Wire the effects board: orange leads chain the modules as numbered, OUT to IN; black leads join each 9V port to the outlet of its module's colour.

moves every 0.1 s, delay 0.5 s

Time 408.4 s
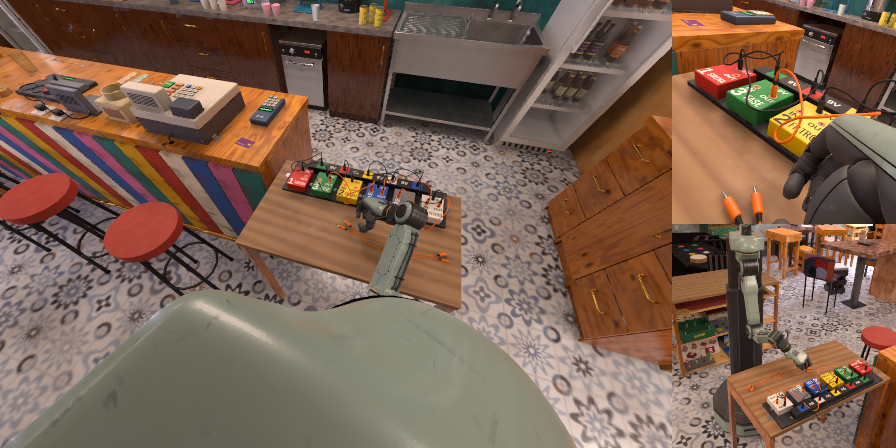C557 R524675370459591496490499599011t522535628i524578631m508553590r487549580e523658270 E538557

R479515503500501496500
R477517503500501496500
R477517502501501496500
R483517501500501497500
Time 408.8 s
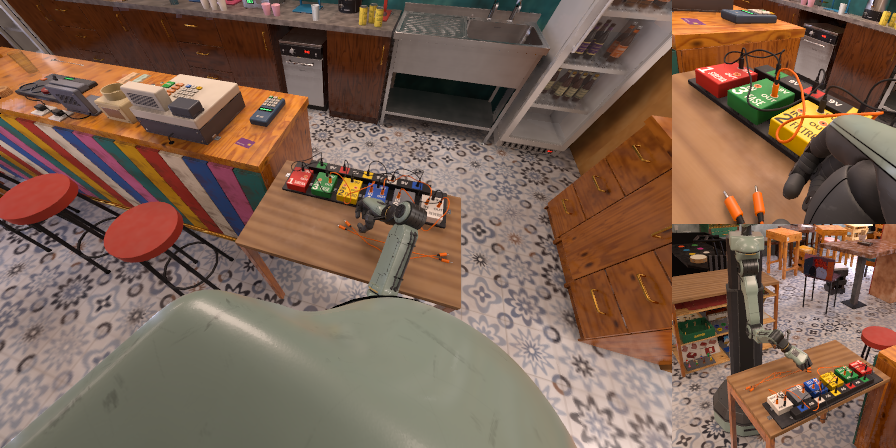C557 R523676370460591496490500599011t522535628i524578631m508553590r487549580e523658270 E538557

R489514501500501498500
R495512501
R499511500
R500508500
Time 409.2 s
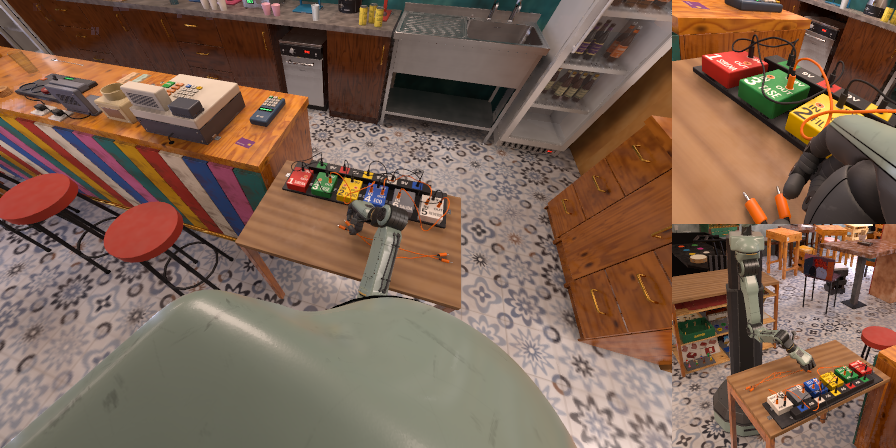C557 R515683372465594496491501600011t522535628i524578631m508553590r487549580e519659267 E538557

R500504500
R500502500
hold
Ri499500500
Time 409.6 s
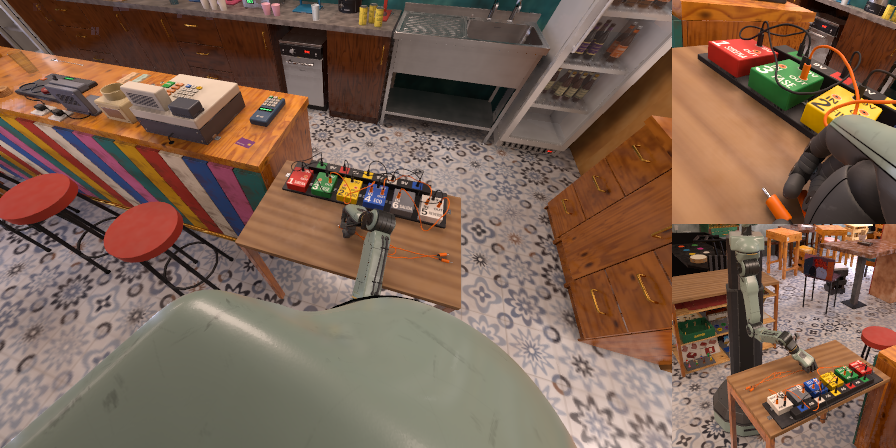C557 R510689372467594496493501600011t522535628i524578631m508553590r487549580e516660264 E538557

hold
Rm500500499
hold
Rt500501500i500498500
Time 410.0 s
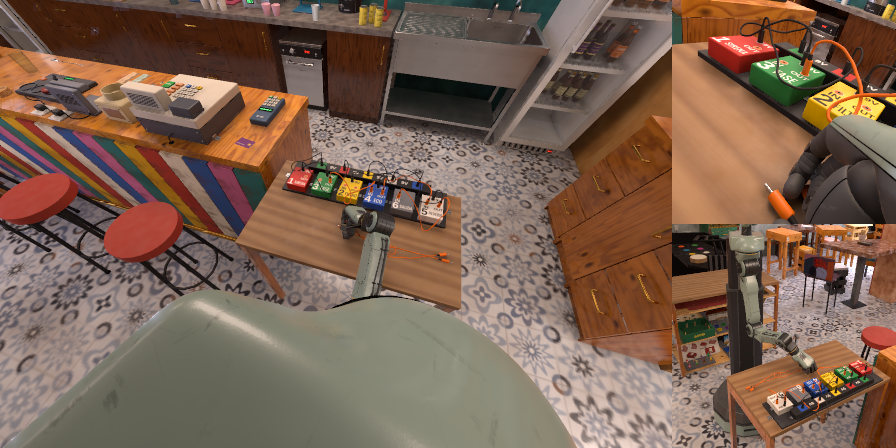C556 R510691372467594497493501600011t522535628i524578631m508553590r487549580e516660263 E538557

Rt500505500i501495500
hold
Ri501495500m500500501
Ri500495500
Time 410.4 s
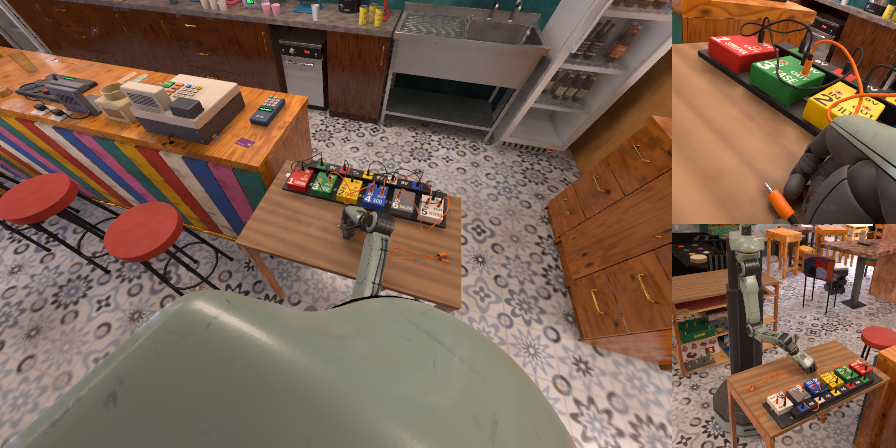C557 R510691372467594497492501600011t522535628i523578630m508553590r487549580e516660263 E538557

Rt500496500i500495500
Rt500498499i500499499m500500499
Rt500503498i500498498m500500497r500500497
Rt500508497i501494496m500499496r500500496
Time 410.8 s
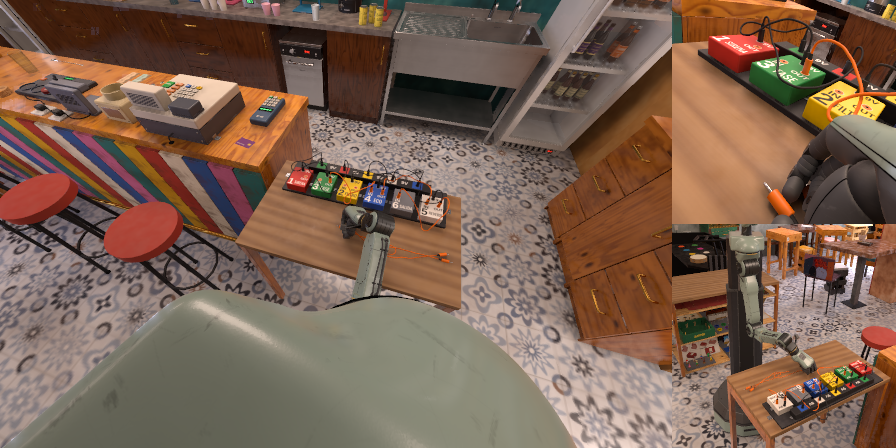C557 R510691372467594497493501600005t522539628i524573631m508553589r487549580e516660263 E538557

Rm500500496
Rt501505499i501495498m500500496r500500497
Rt501505499i501495499m500500496r500500497
Rm500500496r500500497
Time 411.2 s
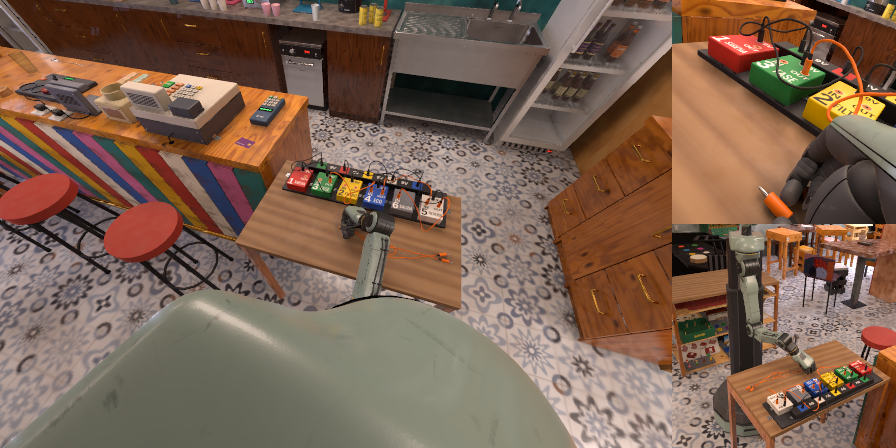C557 R510691372467594497493501600005t522537628i524570630m508553589r487549580e516660263 E538557

Rt501506498i501494498m500500496r500501497
Rt501507498m500500496r500501497
R500500500m500500496r500501497
R500496500i501494497m500501497r500501497
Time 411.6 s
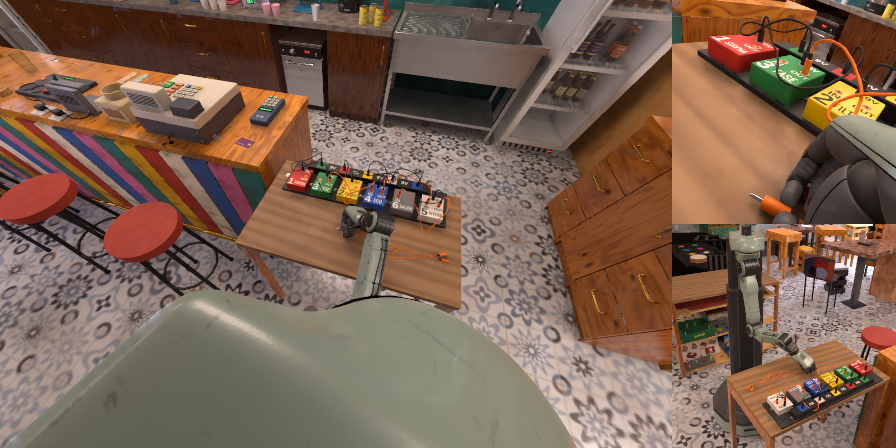C557 R510691372467594497493501600000t522541627i525567629m508552584r487549575e516660263 E538557

R500491500500500499500
R500482503500499497500
R501474507501497494500m500501499r500501498
R502470514501493488500
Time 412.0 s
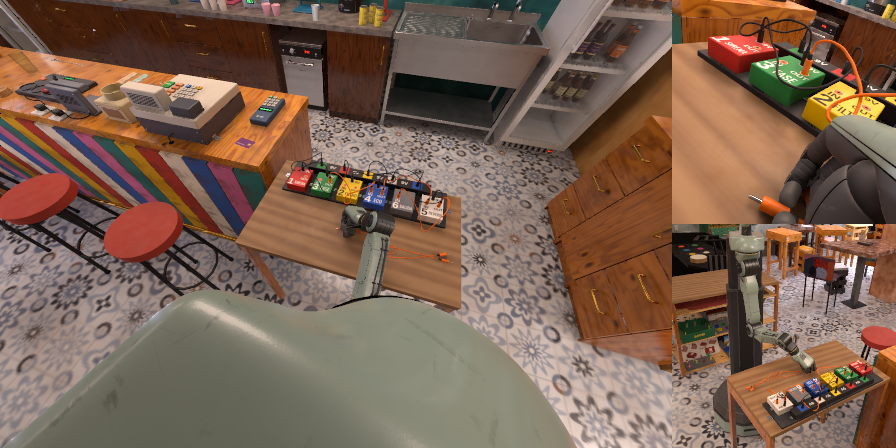C557 R510691372467594497493501600000t522542628i525567630m508552579r487550571e516660263 E538557

R503469521501490481500
R504471526503488476500
R504475528505487474500
R504478528506487473500
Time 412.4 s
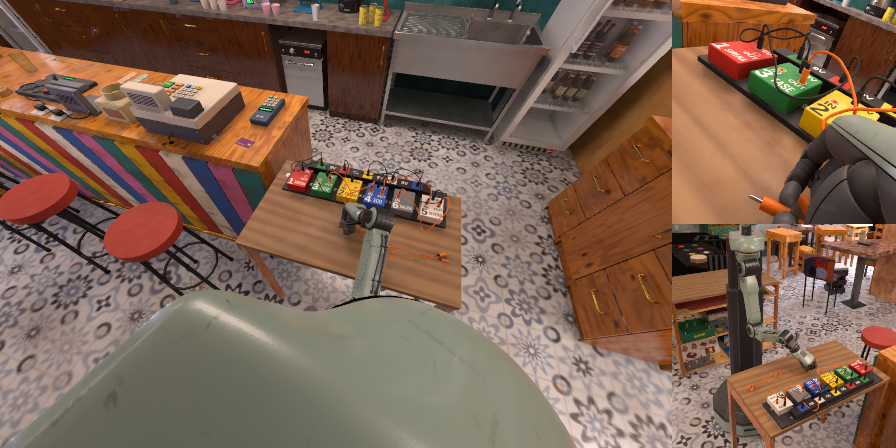C556 R511685373471596497491501600000t522542628i525567630m508553576r487550569e516660265 E538557

R505480528507487473500
R505482528509487474500
R506484527511487474500
R506486526512487474500
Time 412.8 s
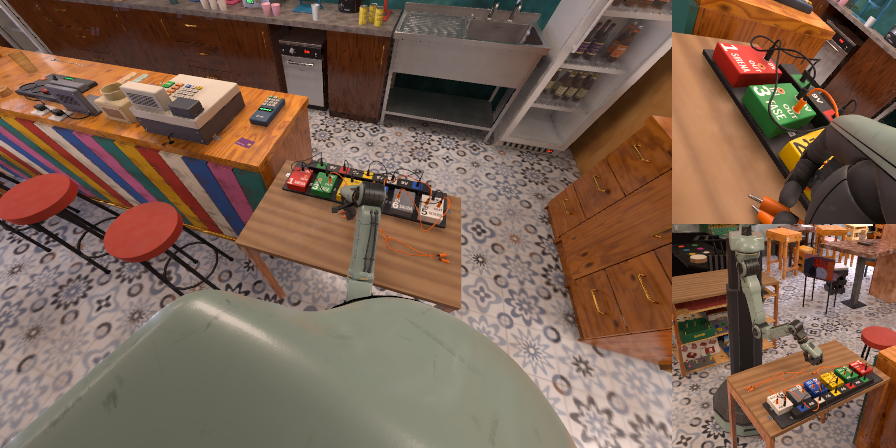C557 R514672382501600499476502597000t522542628i525567630m508554576r487551567e516656278 E538557

R507487526513488475500
R508490526515488476500
R508493526517487477500
R508496525517487479500
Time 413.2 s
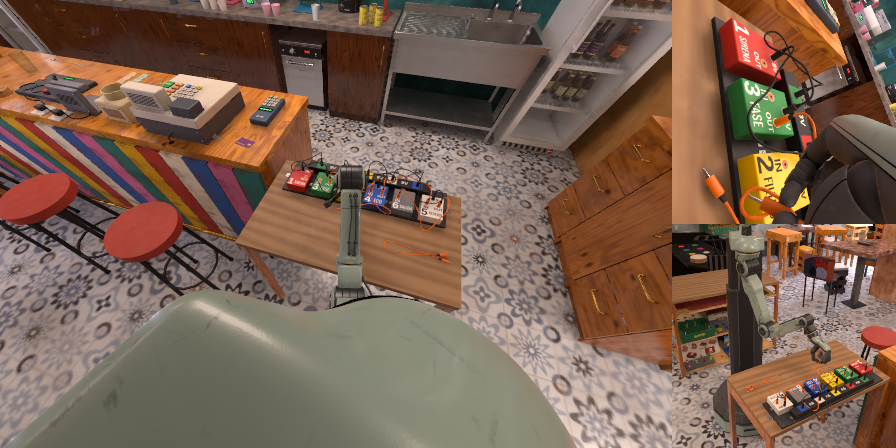C557 R517664396539591514458504591000t522542628i525567630m508554576r487551567e512652288 E538557

R508500522516488481500
R507503517514491486500
R505505510510494491500
R503503504
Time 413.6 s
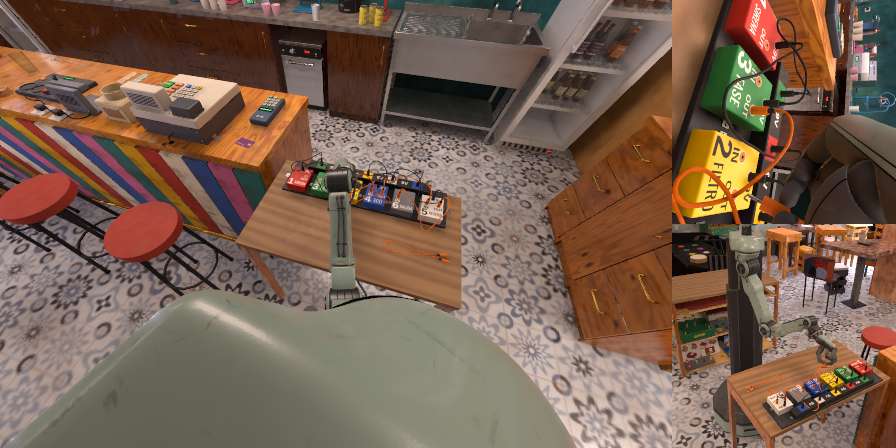C557 R522657409564565540444504582000t522542628i525567630m508554576r487551567e509653287 E538557

hold
hold
R500501500
hold
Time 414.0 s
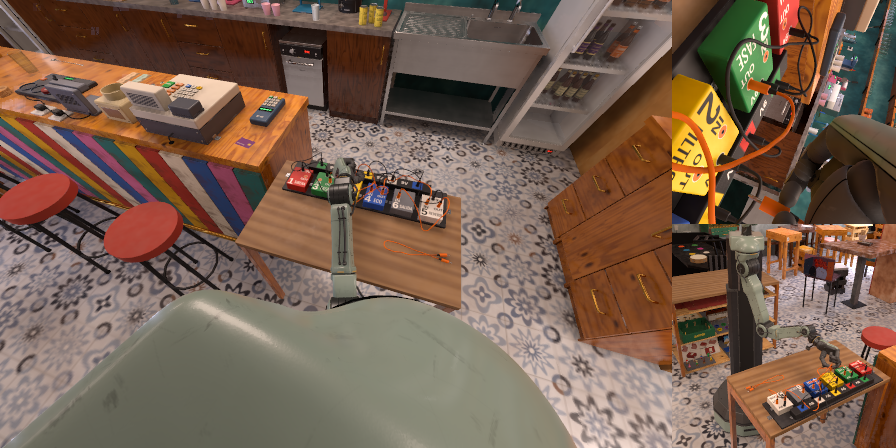C557 R525655419569537562433503574000t522542628i525567630m508554576r487551567e510655281 E538557

R500501500501500500500
R500505500
R500512500501500501500
R500518500
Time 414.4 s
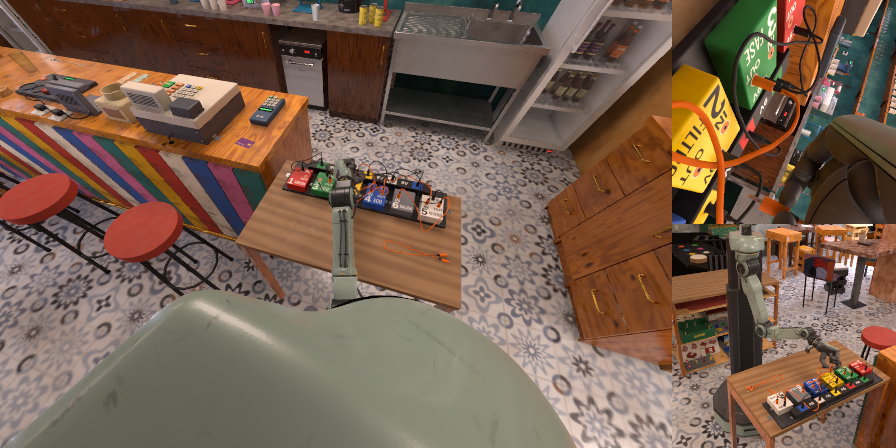C557 R525656419569534563432503573000t522542628i525567630m508554576r487551567e510656280 E538557

R500522500502499501500
R500521500
R500518499
R500513499
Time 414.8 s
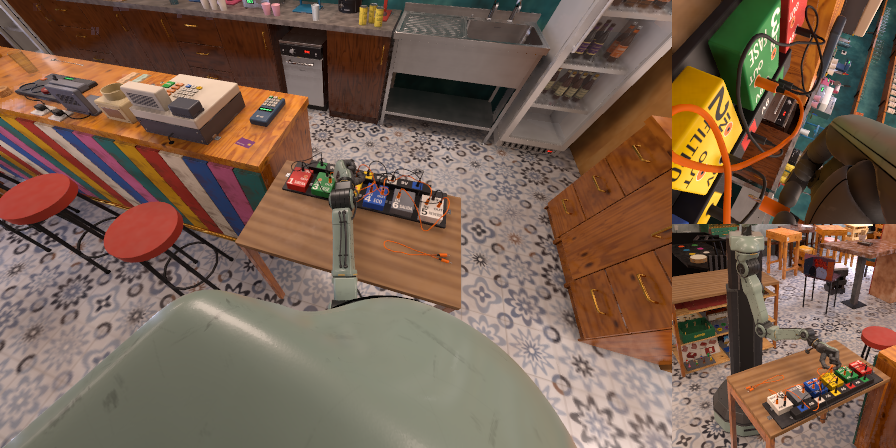C557 R525658420569534564432502573000t522542628i525567630m508554576r487551567e510656280 E538557

R500509500
R499506500
R499503499
R499502499
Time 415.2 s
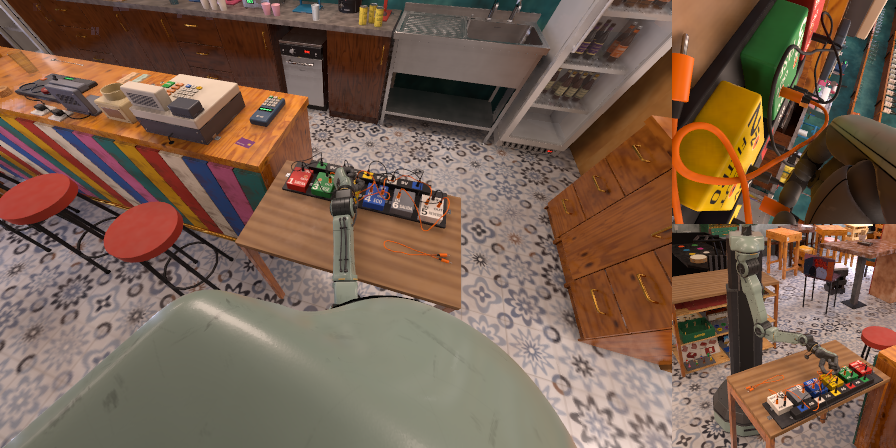C557 R525667420568534565431500572000t522542628i525567630m508554576r487551567e510657277 E538557

hold
hold
Rt502510496i502490495m500500501r500500501
Rt503517491i503483490m500499502r500500502
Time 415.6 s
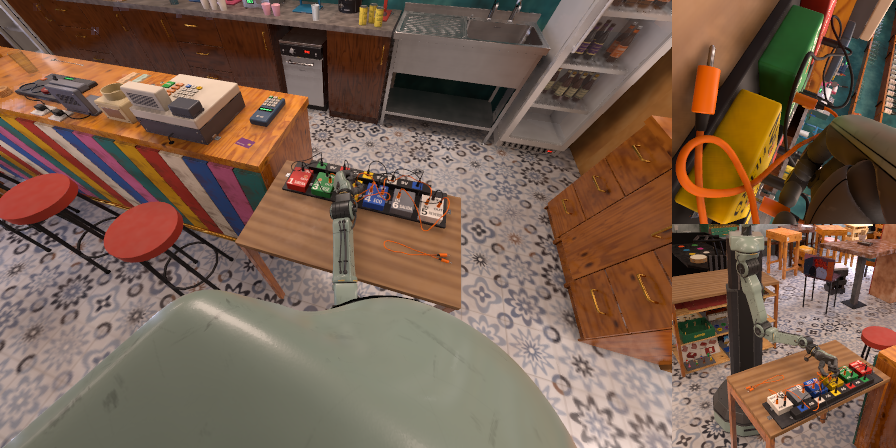C557 R525670420568533565431500572000t522542628i525567630m508554576r487551567e510657276 E538557

Rt505525486i505477485
Rt504525485i504476483m500499500
R500502500i505476483m500501499r500500499
R500503500t505526484
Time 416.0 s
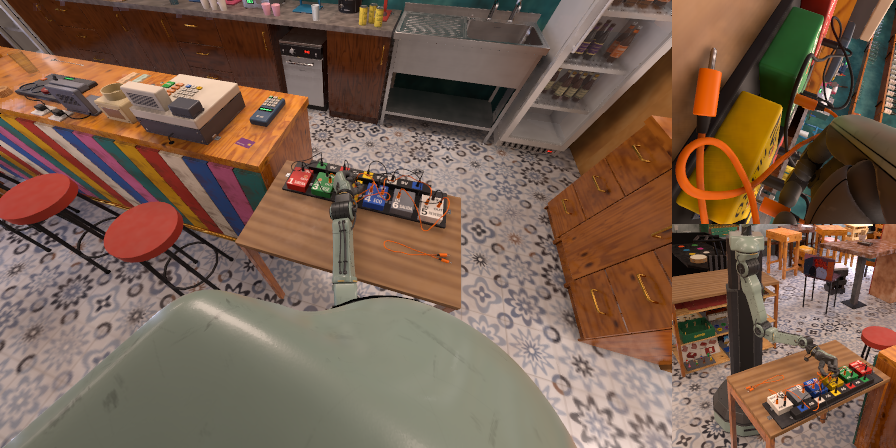C556 R525670419568533565431500572000t521542628i525567630m508554576r487551567e510657276 E538557

R500506500m500501499
R500509499
R500511499
R500511500
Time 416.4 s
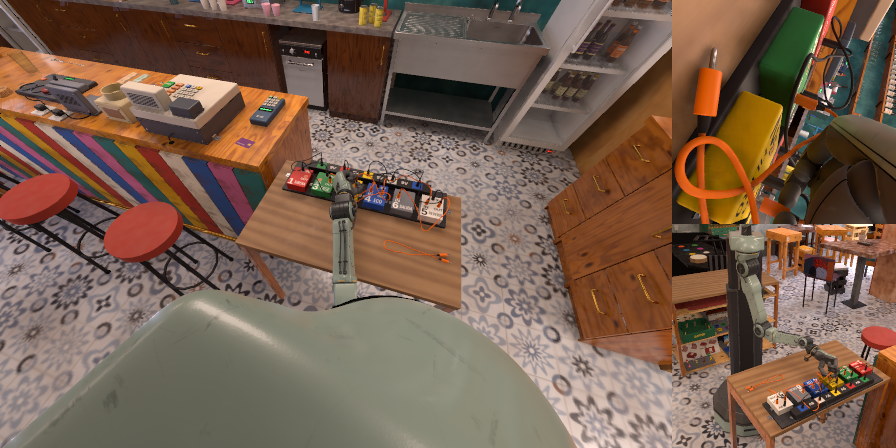C556 R525670419568533565431500572000t521543628i525566631m508553577r486551569e510657276 E538557

R500514499
R501516499
R501517500
R501517500
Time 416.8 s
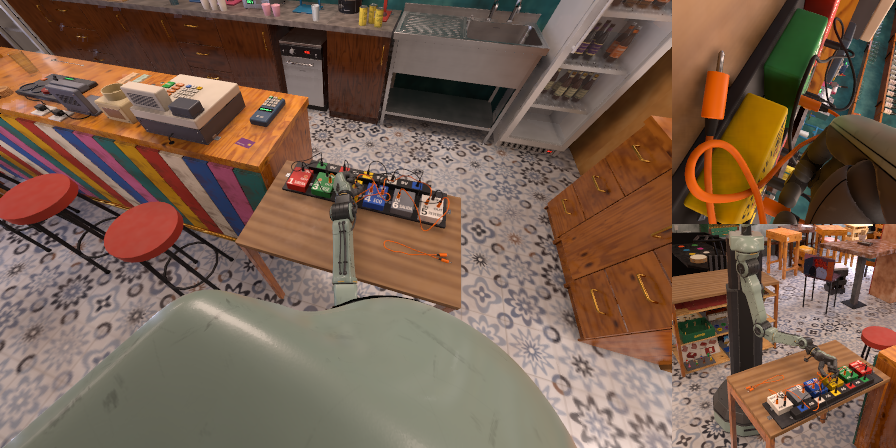C556 R525671420568533565431499572000t521543629i525567631m508554576r487551568e510657276 E538557

hold
hold
R501510500t506523487i505478485m500499501r500500501
R501507500t504511494i502491492m500499506r500498505
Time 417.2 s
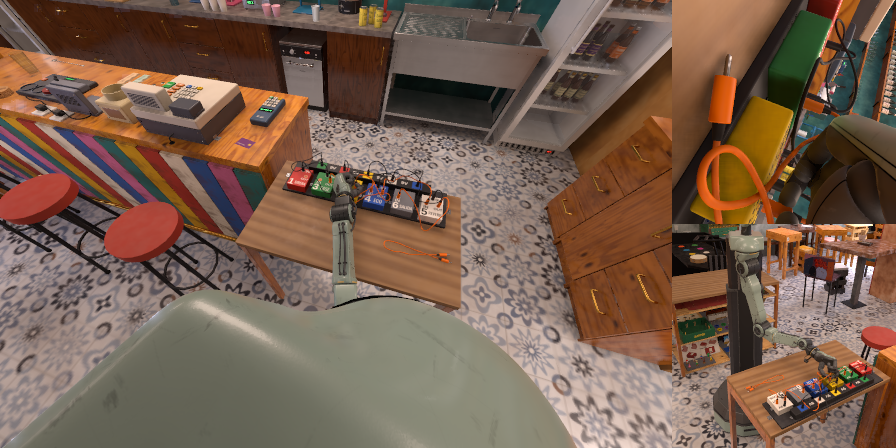C556 R525673420568533566431499572000t519544628i524567631m508554576r487551568e511657276 E538557

R501504500t503496500i499506498m500500507r500500508
R501502500t503490502i499512499m500499507r500498510
R500501500t503488503i498513500m500500504
Rt501491501i498511501m500500503r500498504
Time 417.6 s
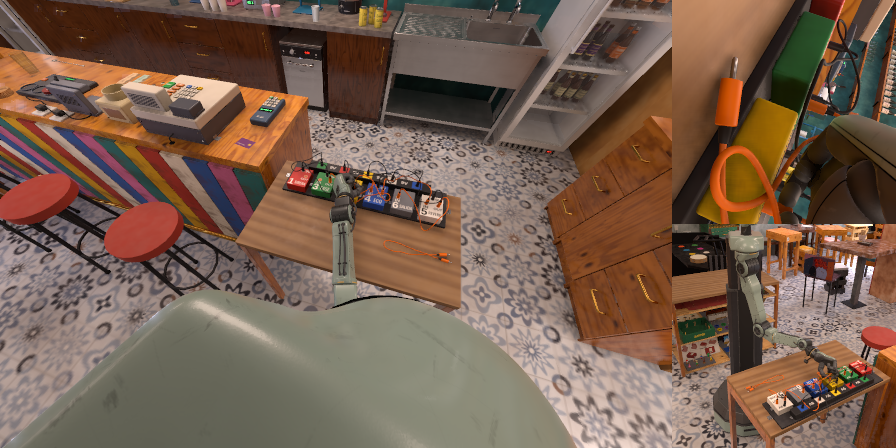C556 R525673420568533566431499572000t519543628i525567631m508554576r487551568e511657276 E538557

Rt500498499i499507500m500500505
hold
Rt500505498i500497499
Rt501511496i502488496m500500498r500501497
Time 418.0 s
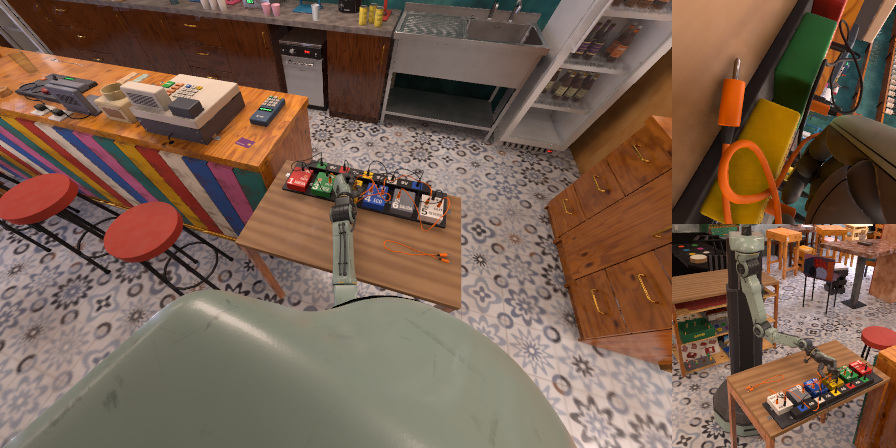C557 R525674419568534565431500572007t522538629i524575630m508553584r487549577e510657275 E538557

Rt502518493i503481493m500500496r500500496
Rt502519491i503481491
Rt501512495i501490497m500500496r500500497
Rt501508497i501495499m500500496r500500497
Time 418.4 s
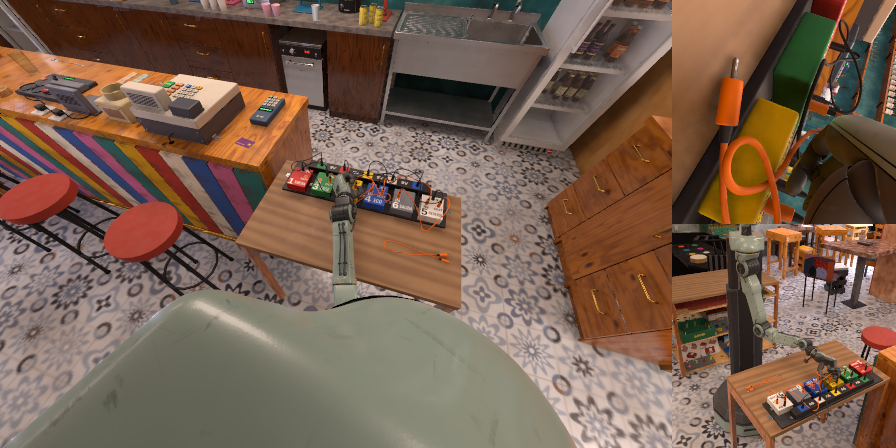C557 R525674419568534565431500572016t522533629i523584630m508553589r487548580e510657275 E538557

R498498499t502515493i502488496m500500496r500500497
R497495497t503521488i504483491m500500496r500501497
R494489495499500501500t503523487i504481490m500500496r500501497
R491482492497500503500t503524485i504480489r500501497
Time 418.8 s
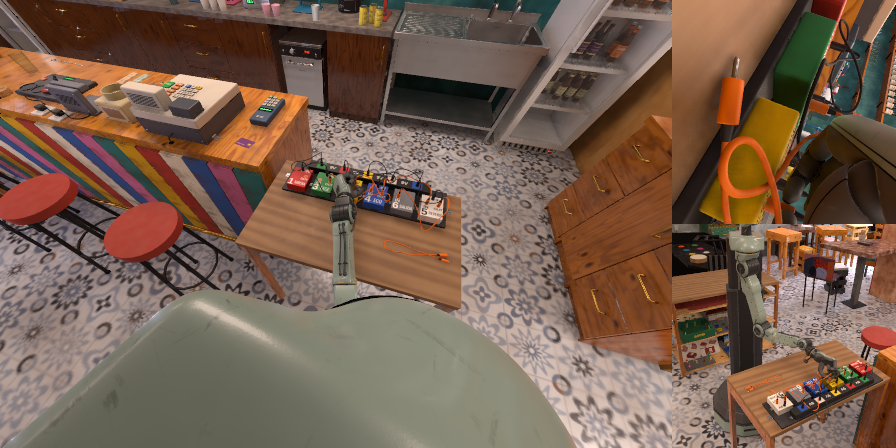C556 R525674419568534565431500572000t523543626i525571626m508553585r487548576e510657275 E538557

R489472493493500508500t502521488i502487495m500501497r500501497
R492468492489500512500i503485492
R493471489487496513500t498495504i498504505m500499512r500499510
R492480484486491513500t499498503i499501504r500498511
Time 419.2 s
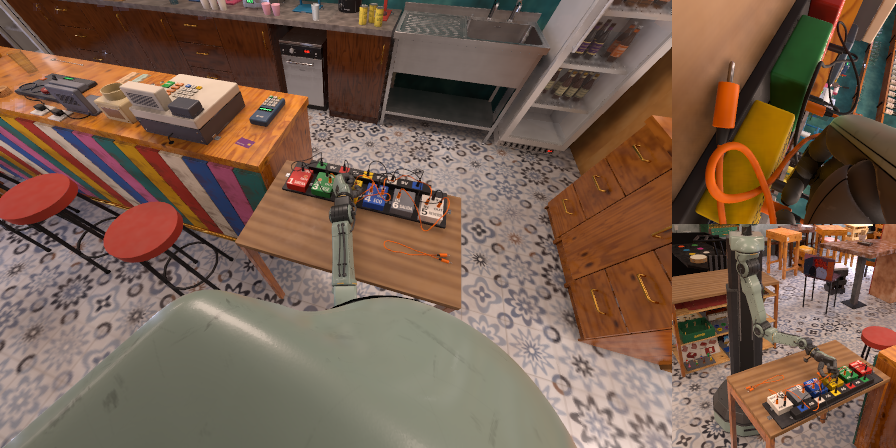C557 R524673417568534565431500572000t524545628i526565625m508553580r487549572e510657274 E538557

R490496478487484511500t499502502i499499504
R491506480491484507500t500505498i500497499r500500502
Rt503515491i503487492m500501497r500501497
R500502498t503515491i503487492m500500496r500500496
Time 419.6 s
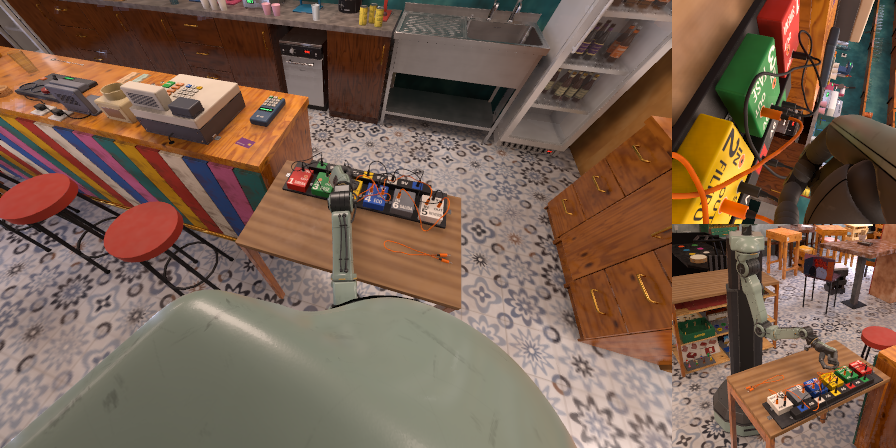C557 R520661414562550561430499572000t523551626i526563627m508554577r487550569e510657277 E538557

Rt502509495i502492496m500500496
R500501500t501504498i501497499m500500496r500500497
R500500499t500500499i500501500m500500496r500500497
R499502496499497501500m500500496r500500497
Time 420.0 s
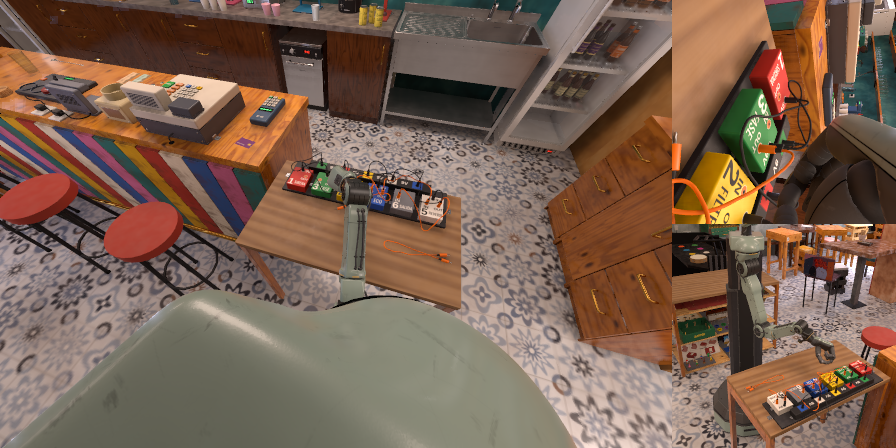C556 R515660406543566562418500557000t522549629i525564630m508552589r487548579e513656279 E538557

R496505491497493502500m500500497r500501497
R494510485495488503500m500501499r500502499
R493513480493483504500m500500501r500501500
R493512481493484503500r500500501
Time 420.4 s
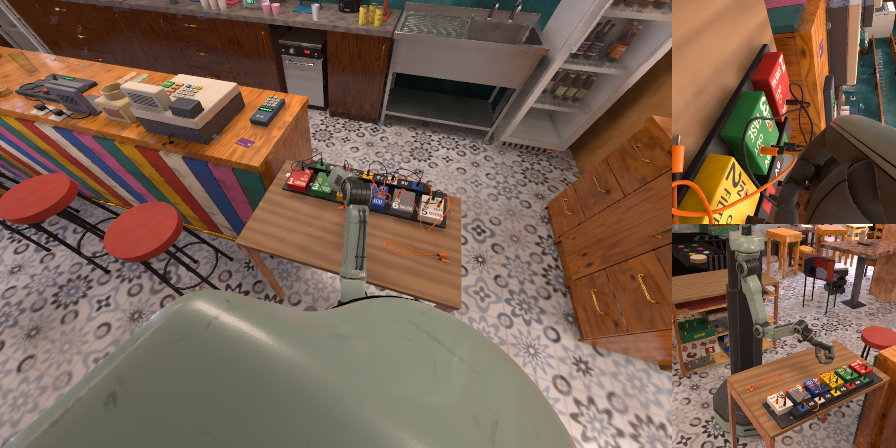C557 R515661406542567562418500557000t522550628i526563630m508553583r487549574e514656279 E538557

R494510486495488502500
R496508491496493502500r500500501
R498505495497496501500
Rm500500501
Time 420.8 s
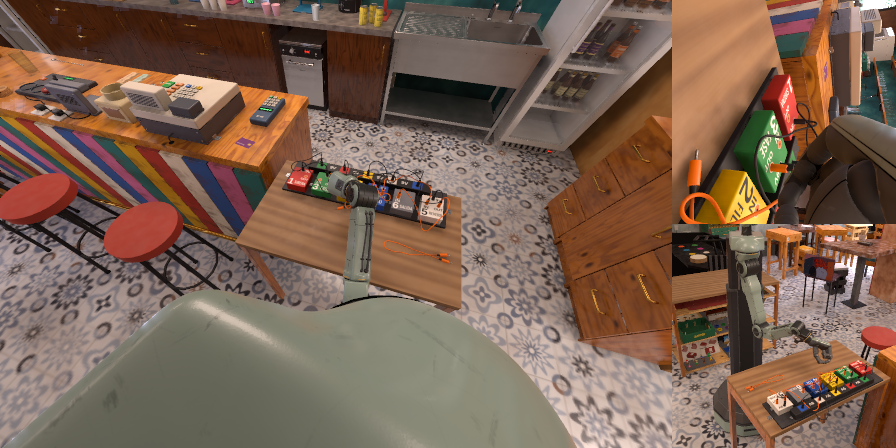C557 R512664401531571563410500544000t522549628i525565630m508553580r487550572e515656278 E538557

R500500499
Ri500499500
hold
hold
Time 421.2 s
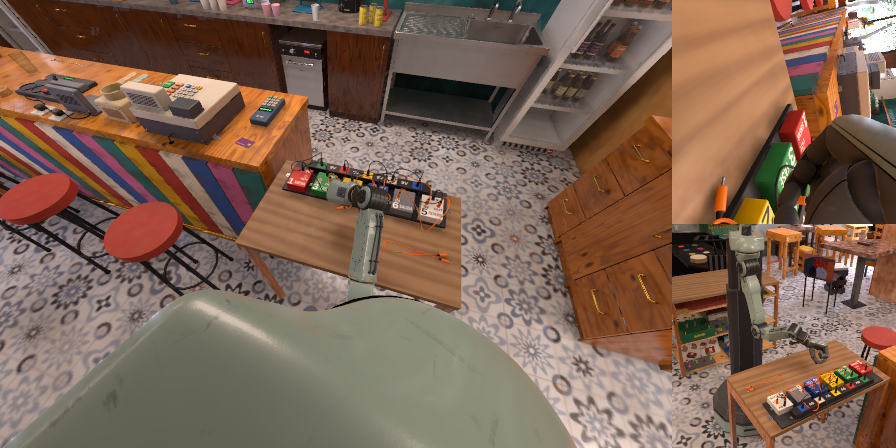C557 R510668395519576562405500530000t522549628i525565630m508552581r487550573e517657277 E538557

R498502501500501500500t500499500i500502500m500500501r500499501
R497504501501503500500t500491501i499509500m500500503r500499504
R494507501502506500500t500484501i498515500m499501505r500499506
R490510502502509499500t500484502i498514500m499500506r500499505
R488512503502512499500t500490501r500500503
R488513503503513499500t500497499m500500502
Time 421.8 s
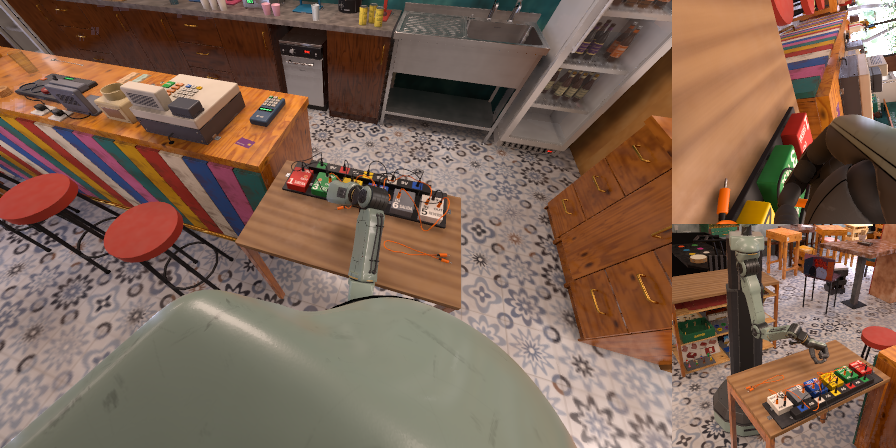C557 R510668395519577562404500529000t522549628i525565630m508552582r487550573e517656277 E538557

R488513503503512499500i500500501
R488514503503512498500i500499500
R491513503503510498500
R494513502502508499500
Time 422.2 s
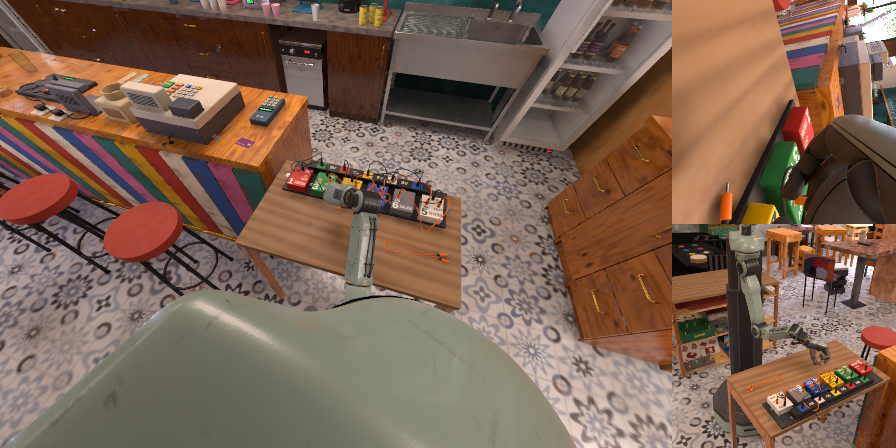C557 R507671396525575561407500537012t522535629i523578630m508553587r487548578e515658274 E538557

R498513502501505500500
R503513502501502500500
R506513501
R507511501
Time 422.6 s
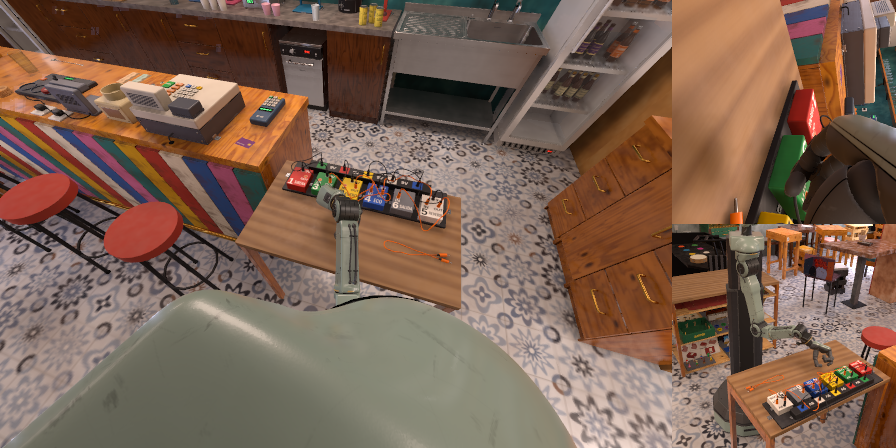C557 R503677397538573558416500555016t522532628i523581631m508553589r487549580e511659269 E538557

R508509501
R509507502
R509505502
R508504502
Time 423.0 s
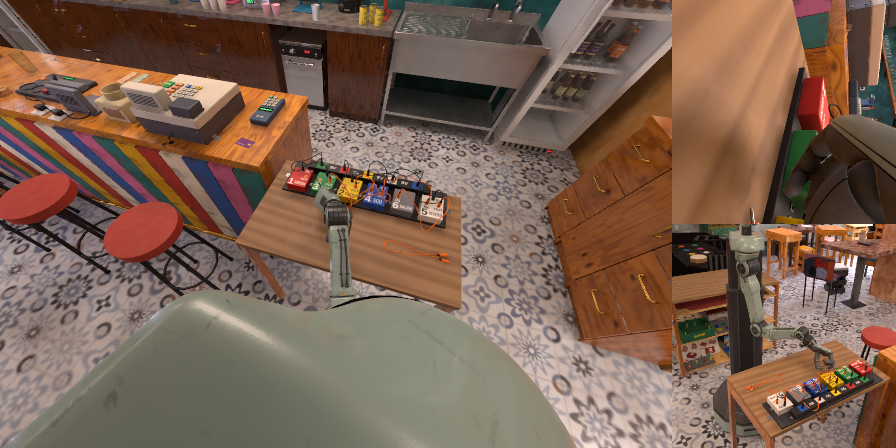C557 R502683398543571556421500561016t522532628i523581630m508553589r487549580e510660267 E538557

R507502501
R505501501
hold
hold
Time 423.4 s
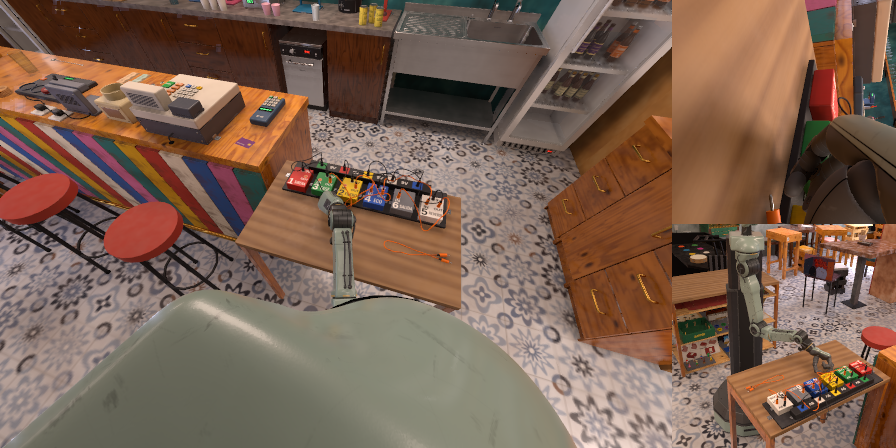C557 R505687398543571556421499561016t522532628i523581630m508553589r487549580e511660266 E538557

R500500500i500499500
Rt500504500i500496500
R500501500i500495500
Ri501495500
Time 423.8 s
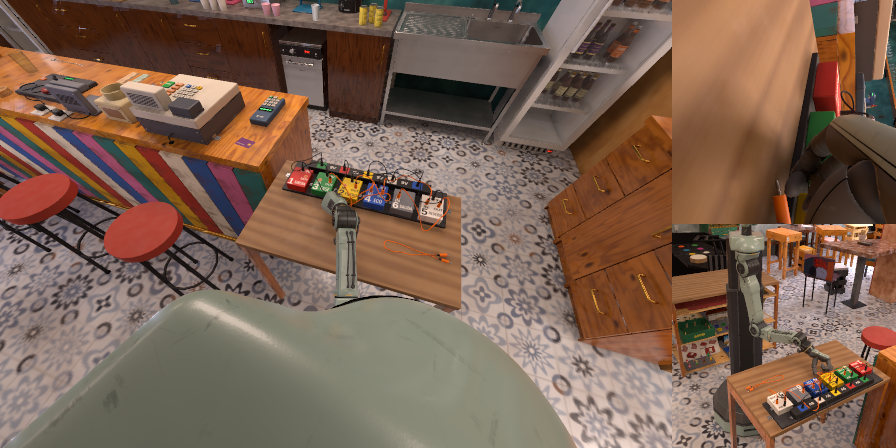C557 R508688399543571556421499561016t522532628i523581630m508553589r487549580e511660267 E538557

Rt501502500i501495500
Rt501502500i501495500
Rt500502500i500495500
Rt500499500i500499500
Rt500501499i500498499m500500498r500500498
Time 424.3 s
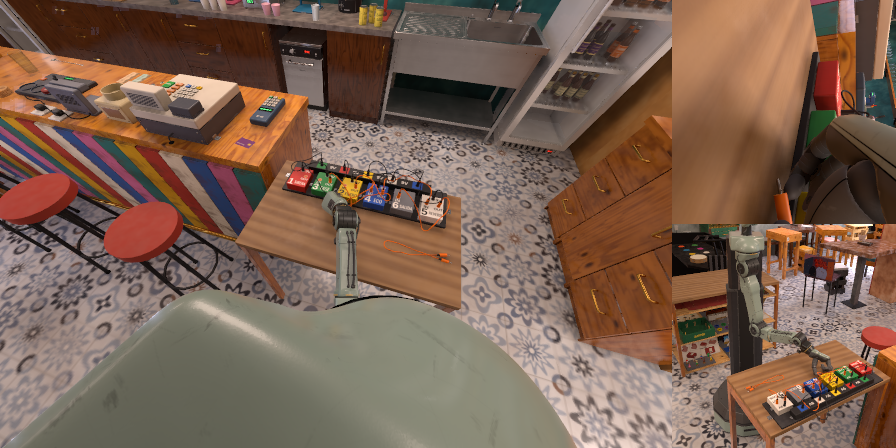C557 R509689399543571556421499561011t522535628i523577630m508553589r487549580e511660267 E538557

Ri500499499m500500496r500500496
Rt500503499i500497498
Rt500503499m500500496r500500496
Rm500500496r500500497
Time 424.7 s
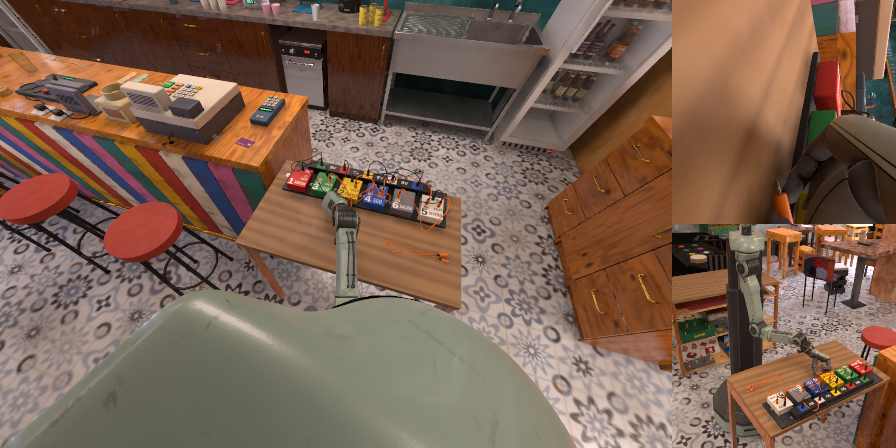C557 R509689399543571556421499561007t522537629i524572631m508553589r487549580e511660267 E538557

Rt500503499i500498500m500500496r500500497
Rm500500496r500501497
Rt500503499i500497500m500500496r500501497
Rt501504499
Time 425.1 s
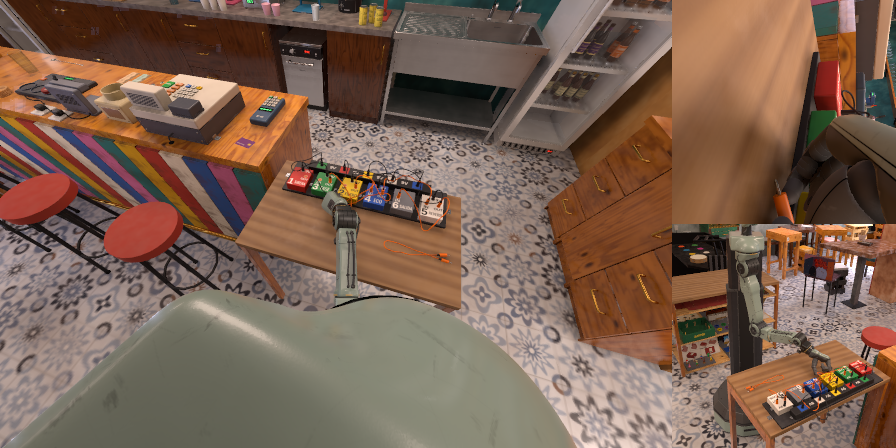C557 R509689399543571556421499561006t522537628i524571630m508553585r487549576e511660267 E538557

Ri501496499m500501498r500501498
Rt501505499m500501498r500501498
Rr500501498
Rt500506498i500496499r500501498
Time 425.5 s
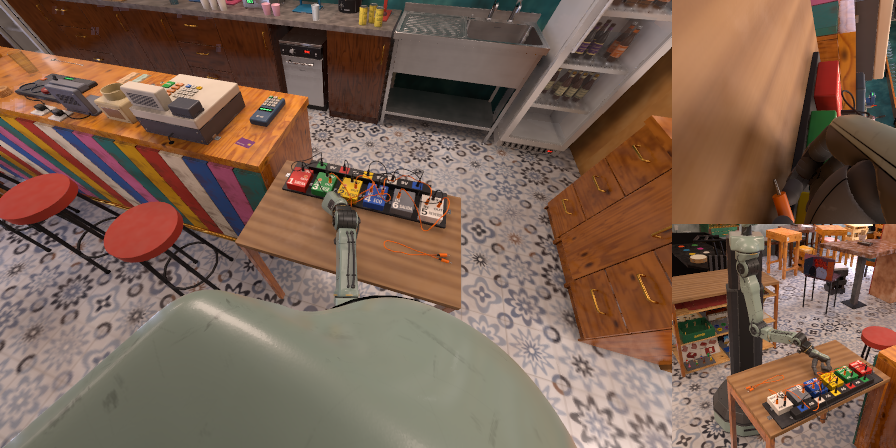C557 R509689399543571556421499561004t522538628i524570630m508553580r487549572e511660267 E538557

Rm500500499
Rt501506498
Ri501496499
Rt501505498
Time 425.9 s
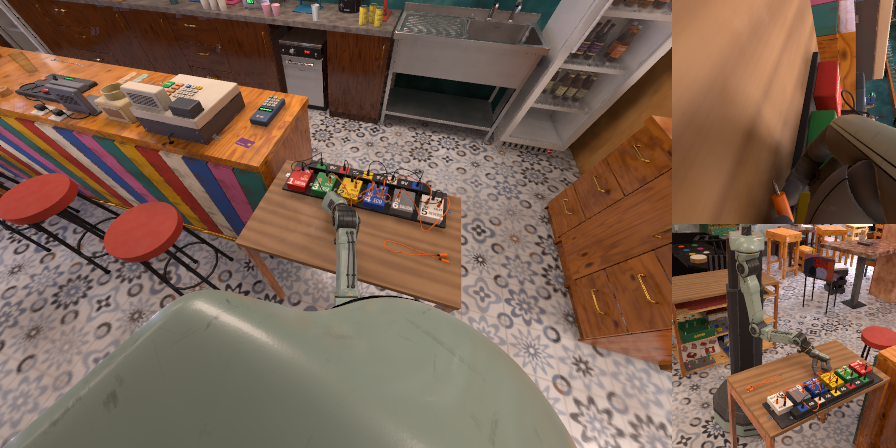C557 R509689399543571556421499561004t522538629i525569630m508554577r487550569e511660267 E538557

Rt501506498i501495498
hold
hold
Rt501506497i501495498
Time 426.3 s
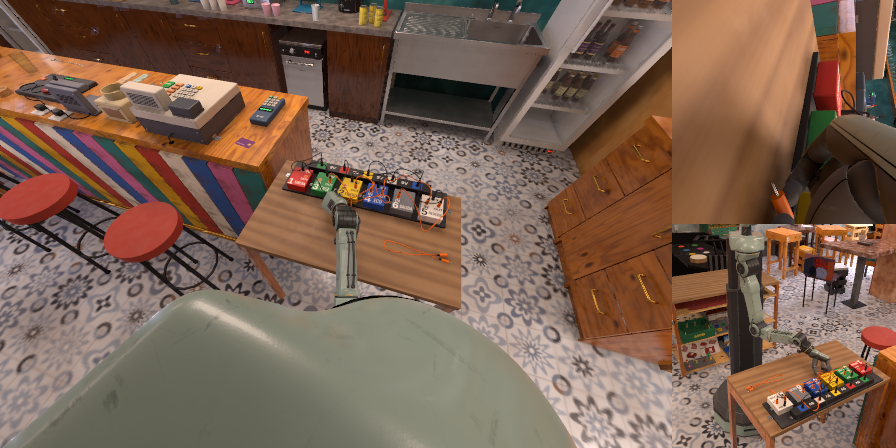C557 R509689399543571556421499561002t522540628i525568630m508554576r487551568e511660267 E538557

hold
Rt501507497
hold
Ri501494498
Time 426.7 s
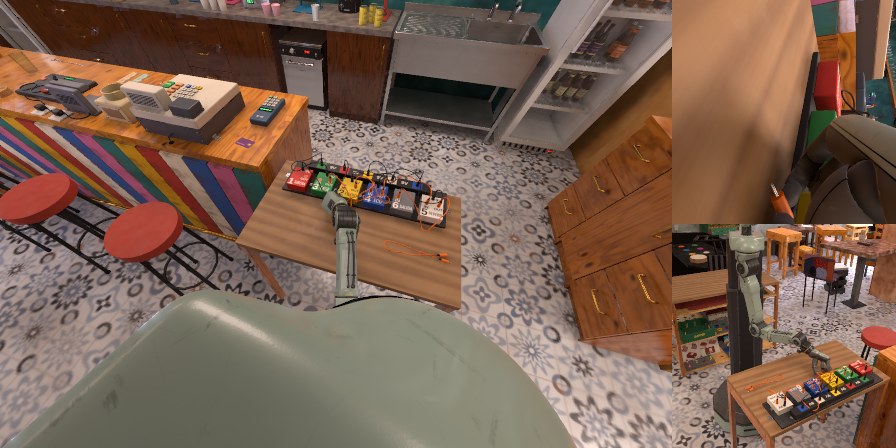C557 R509689399543571556421499561001t522541629i525567630m508554576r487551567e511660267 E538557

hold
hold
hold
Ri500494497
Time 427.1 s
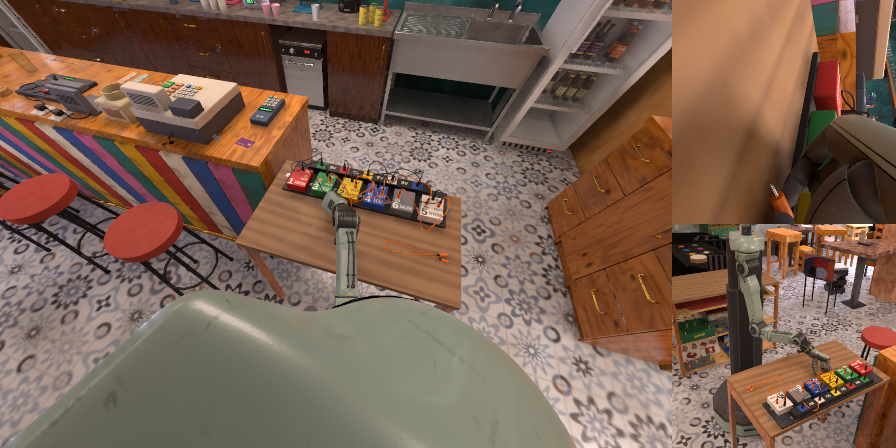C557 R509689399543571556421499561001t522541628i525567630m508554576r487551567e511660267 E538557

Rt502508497
Ri501494497
Rt502508496
hold
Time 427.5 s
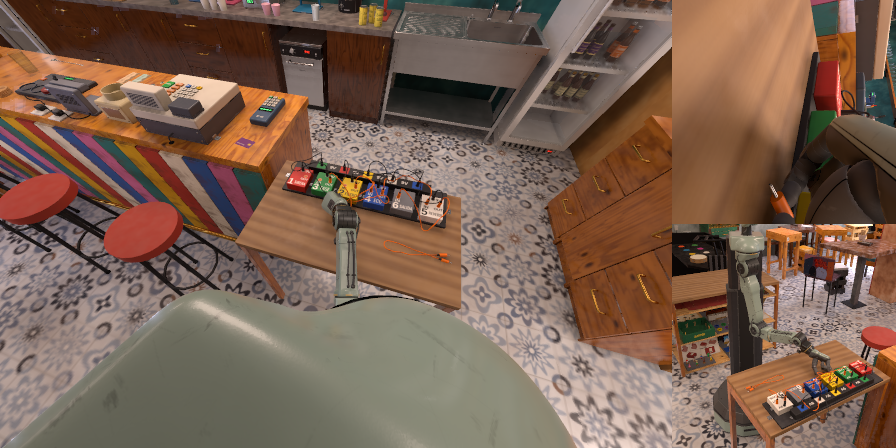C557 R509689399543571556421499561000t522541629i525567631m508554576r487551567e511660267 E538557

R500500499
R498499497499501500500
R496497494498502501500
R492496489497503503500
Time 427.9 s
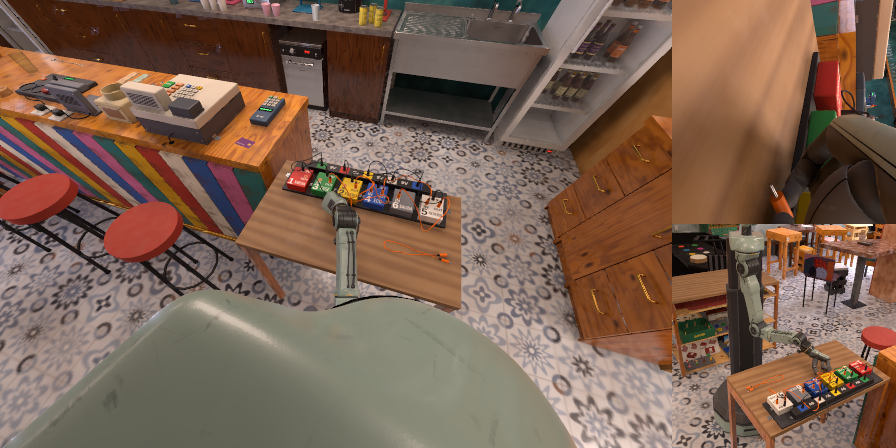C557 R509689399543571556421499561000t523541629i525567631m508554576r487551567e511660267 E538557

R488497483495505505500
R485498479493506506500
R484499478493506506500
R486502481494505505500
